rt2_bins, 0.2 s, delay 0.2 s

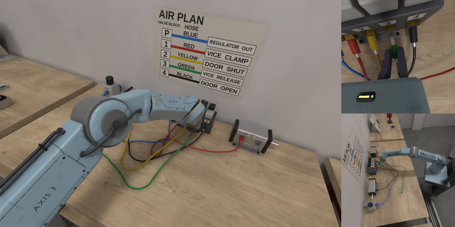R 822 173 58, 51 15 -85, 42 -90 10, 13. Base. Camera 326 -166 571, 56 57 -60, 76 -65 8

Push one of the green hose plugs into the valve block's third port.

0 133 130 128 128 128 128 255 128 128 128
